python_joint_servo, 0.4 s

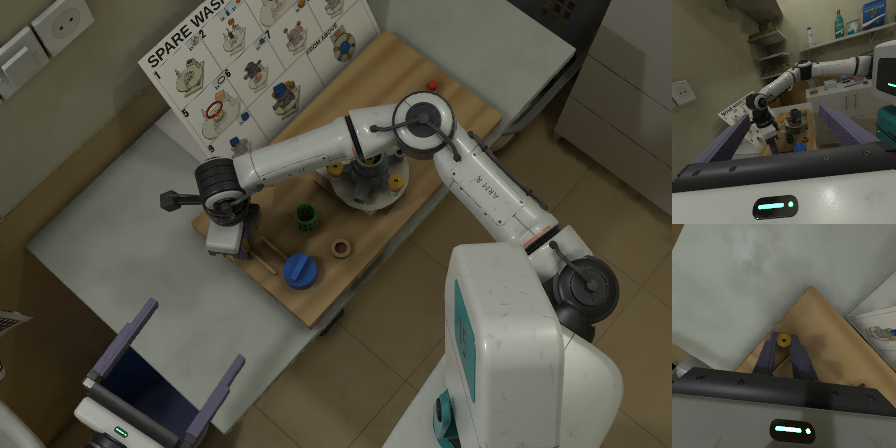R joints 100 17 -106 71 -77 81 25, 547 -90 52, 0 0 -100, 46 -89 0, 24. L joints 39 38 -5 109 -60 76 -42, 432 108 328, 7 -100 -7, -99 -6 -9, 128. Torso joints 343. Camera 90 216 1493, 22 -28 -93, -81 -58 -2
right.servo_j([1.741, 0.296, -1.842, 1.246, -1.345, 1.415, 0.439])
right.gripper.move(0.024)
left.servo_j([0.676, 0.665, -0.079, 1.904, -1.049, 1.320, -0.741])
left.gripper.move(0.128)
torso.move(0.343)

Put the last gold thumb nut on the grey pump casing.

right.servo_j([1.805, 0.380, -1.792, 1.314, -1.323, 1.494, 0.162])
right.gripper.move(0.000)
left.servo_j([0.677, 0.665, -0.079, 1.905, -1.050, 1.320, -0.740])
